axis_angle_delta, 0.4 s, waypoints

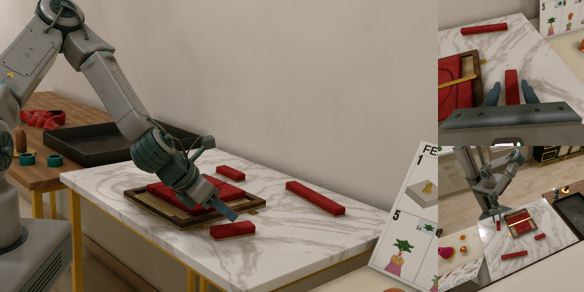R 349 -404 60, 38 -64 -67, -86 -51 0, 45. Base. Camera -771 -482 515, 96 8 -27, 10 -99 4

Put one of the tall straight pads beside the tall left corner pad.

position: 0.8 -1.4 -2.5
base: 0.0 0.0 0.0
